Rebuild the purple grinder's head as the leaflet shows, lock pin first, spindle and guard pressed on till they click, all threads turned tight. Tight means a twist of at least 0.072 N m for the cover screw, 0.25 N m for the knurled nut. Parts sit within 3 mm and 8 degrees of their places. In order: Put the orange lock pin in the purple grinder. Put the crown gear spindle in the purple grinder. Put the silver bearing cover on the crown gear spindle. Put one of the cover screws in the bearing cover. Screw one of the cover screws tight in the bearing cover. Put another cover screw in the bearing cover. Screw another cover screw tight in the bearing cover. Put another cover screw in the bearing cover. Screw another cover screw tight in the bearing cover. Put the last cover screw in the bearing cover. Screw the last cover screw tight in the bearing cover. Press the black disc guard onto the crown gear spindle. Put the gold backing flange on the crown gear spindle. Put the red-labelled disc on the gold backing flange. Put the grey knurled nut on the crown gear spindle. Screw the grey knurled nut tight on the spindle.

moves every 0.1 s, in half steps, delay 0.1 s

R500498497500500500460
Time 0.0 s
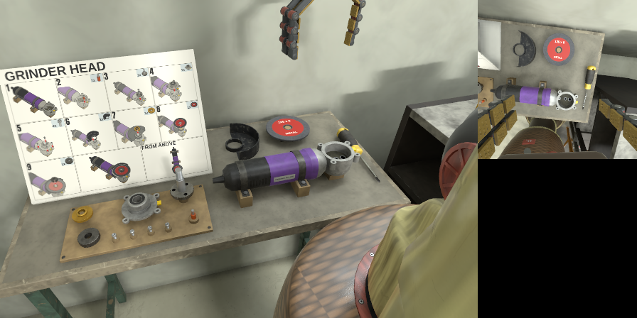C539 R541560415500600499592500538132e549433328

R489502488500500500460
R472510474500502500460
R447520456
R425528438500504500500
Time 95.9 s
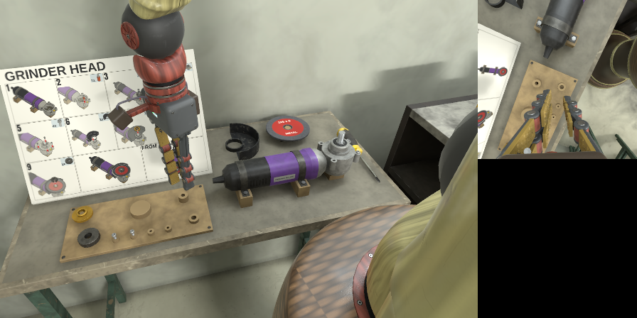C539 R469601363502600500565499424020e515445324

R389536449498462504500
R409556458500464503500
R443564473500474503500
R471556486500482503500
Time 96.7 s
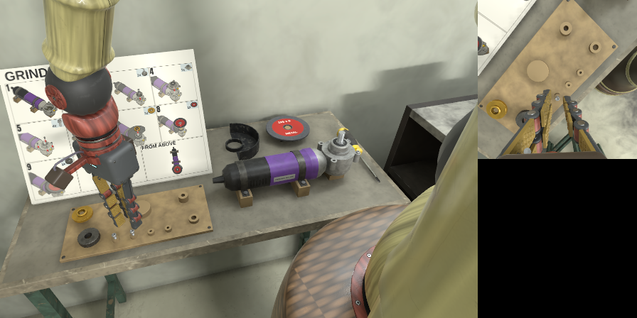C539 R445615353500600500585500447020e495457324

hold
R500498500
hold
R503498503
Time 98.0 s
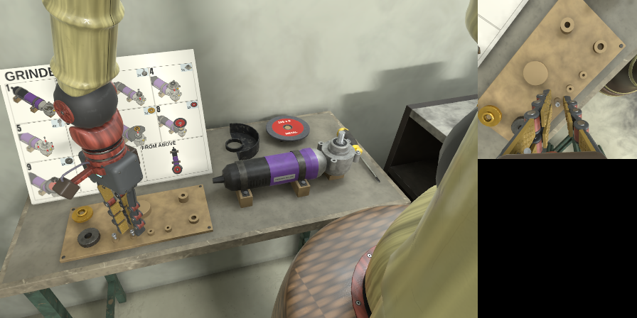C539 R445622353500600500585500447020e491462326

hold
R503496497500500500480
hold
R503498500
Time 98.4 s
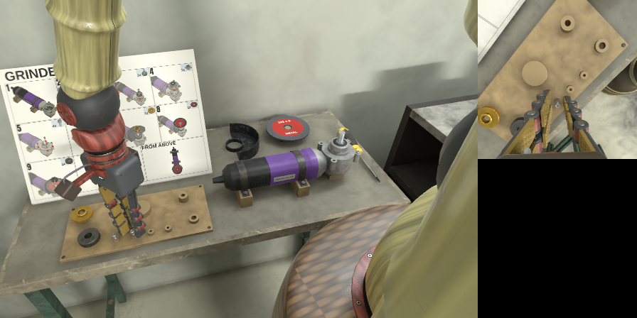C539 R445622353500600500585500447020e491462326

hold
hold
hold
hold
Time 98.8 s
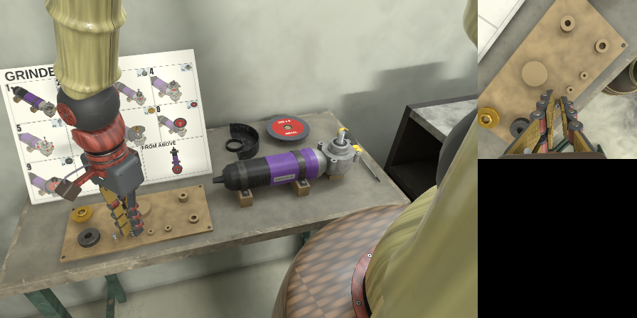C539 R445623353500600500585500447008e491462326

hold
hold
hold
hold
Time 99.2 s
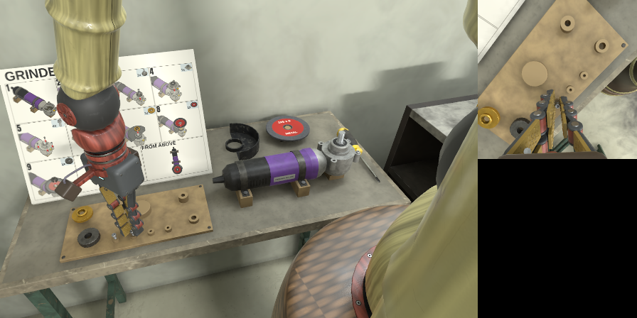C539 R445623353500600500585500447008e491462326

hold
hold
hold
R503494497
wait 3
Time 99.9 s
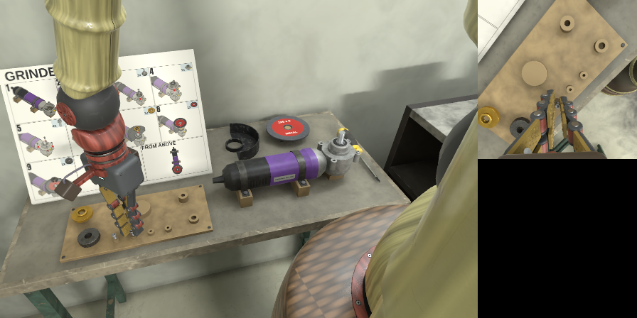C539 R445622353500600500585500447007e491462326

R504474499500498500500
R506446500500494500500
R514412504500480500500
R526396511500462500500
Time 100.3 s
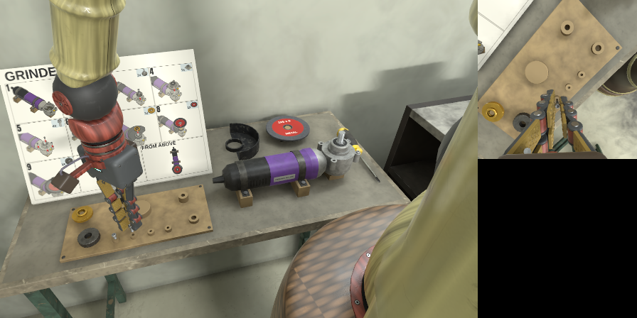C539 R446616353500600500586500449007e494459325

R558406529500450500500
R587430546501446499500
R612462558500446497500
R620484564500444497500
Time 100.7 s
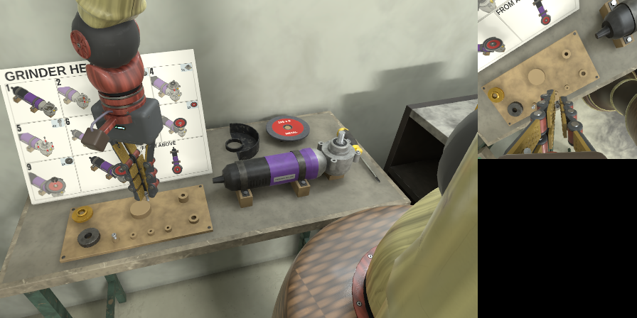C539 R458600359499600500598501480007e508447322

R626496565500444497500
R624498566503444497500
R626496565503444497500
R627496563503444497500
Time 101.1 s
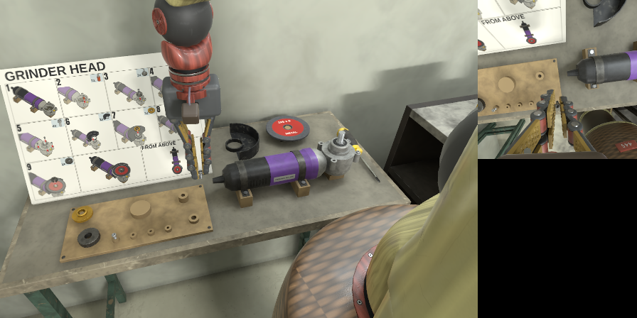C539 R482599372499600499598501519007e521444326

R627496566501444499500
R627498566503446497500
R627498566502446496500
R627498563502444496500
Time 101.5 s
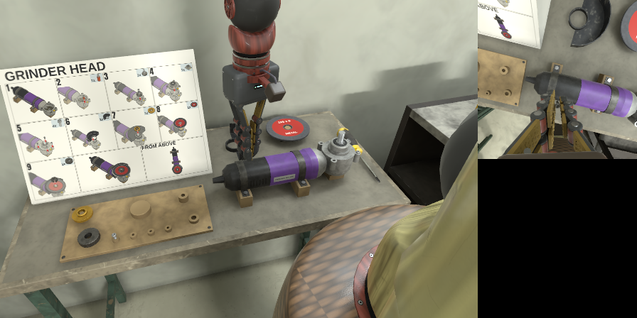C539 R507598385498600500585501553007e532443331

R626496565502444496500
R626498565503444497500
R620500561503448497500
R609506555500452497500
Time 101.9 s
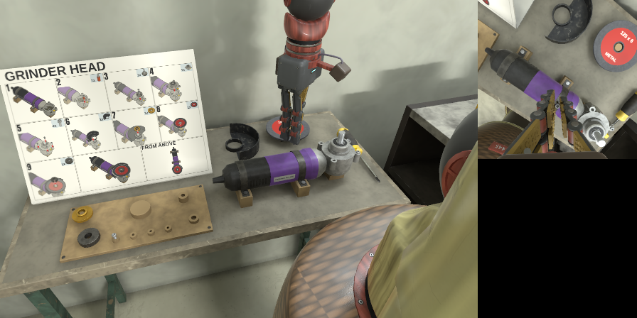C539 R531598397499600500558501581007e542443336

R583516541500464497500
R555522528502476496500
R528516513503488497500
hold
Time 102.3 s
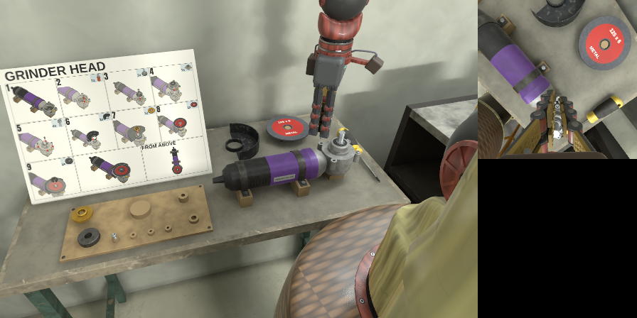C539 R546602405500600499539501592007e550447343

hold
hold
hold
hold
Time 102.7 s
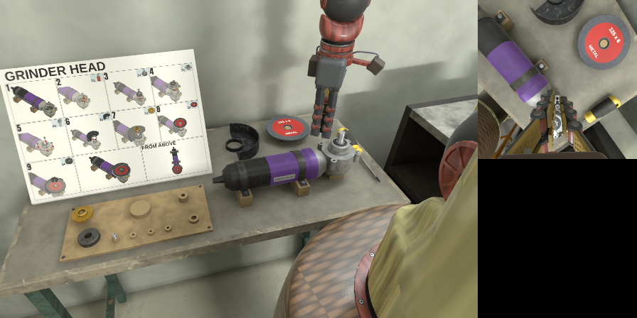C539 R547602405500600500538500592007e550447344

hold
R499500499
hold
R499498499
